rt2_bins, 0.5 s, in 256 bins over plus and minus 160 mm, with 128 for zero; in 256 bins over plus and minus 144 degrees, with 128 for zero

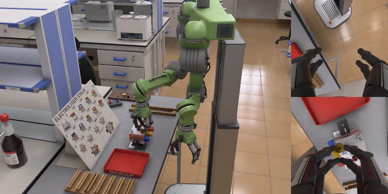R 328 115 122, -3 -6 -100, 85 -53 0, 18, tips 18 -17 147, 18 17 146, -18 7 143, -18 -5 142. L 113 348 131, 0 0 -100, -83 56 0, 93, tips 18 54 147, 18 -54 147, -18 -55 146, -18 55 147. Base. Camera 180 1517 1076, 8 -88 -48, -100 -8 -4

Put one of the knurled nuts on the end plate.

0 123 135 128 128 128 96 249 129 129 128 128 128 128 128 127 127 128 129 128 128 128 128 128 128 128 67 128 128 128 128 128 128 128 128 128 128 128 128 128 128 128
